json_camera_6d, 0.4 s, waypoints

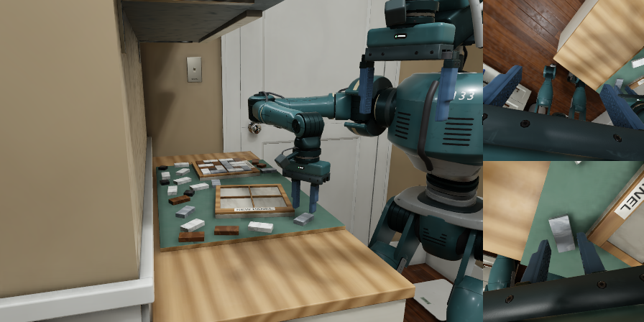R 162 114 909, 1 96 27, -77 -17 62, 38. L 248 -81 550, 1 97 25, -64 -19 74, 110. Base. Camera 398, -1 -97 -25
{"right": {"position": [0.162, 0.114, 0.909], "rotation": [-0.643, 0.207, -0.737, -0.766, -0.167, 0.621], "gripper": 0.038}, "left": {"position": [0.248, -0.081, 0.550], "rotation": [-0.767, 0.167, -0.619, -0.641, -0.190, 0.743], "gripper": 0.110}, "base": [0.000, 0.000, 0.000]}

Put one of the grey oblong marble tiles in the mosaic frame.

{"right": {"position": [0.163, 0.137, 0.915], "rotation": [-0.638, 0.199, -0.744, -0.770, -0.159, 0.618], "gripper": 0.038}, "left": {"position": [0.248, -0.081, 0.550], "rotation": [-0.767, 0.167, -0.620, -0.642, -0.190, 0.743], "gripper": 0.110}, "base": [0.000, 0.000, 0.000]}
